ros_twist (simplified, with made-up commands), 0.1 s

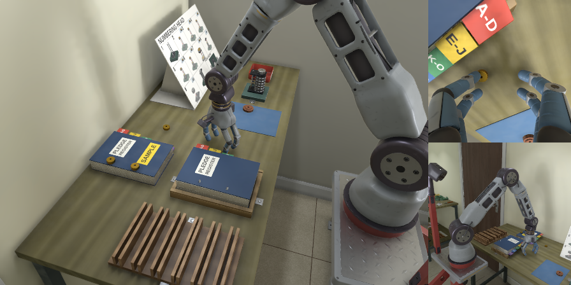R 723 -208 29, -4 -7 -100, 85 -53 1, 65, tips 18 -41 146, 18 40 146, -18 40 147, -18 -41 147. Base. Camera 548 630 747, 18 -74 -65, -96 -27 5

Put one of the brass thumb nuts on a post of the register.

twist: {linear: {x: 0.000, y: 0.000, z: 0.000}, angular: {x: 0.00, y: 0.00, z: 0.00}}
gripper: {position: 0.065}
thumb: {thumb_x: 0.000, thumb_y: 0.000, thumb_z: 0.000}
index: {index_x: 0.000, index_y: 0.000, index_z: 0.000}
middle: {middle_x: 0.000, middle_y: 0.000, middle_z: 0.000}
ring: {ring_x: 0.000, ring_y: 0.000, ring_z: 0.000}
cmd_vel: {linear: {x: 0.000, y: 0.000}, angular: {z: 0.00}}
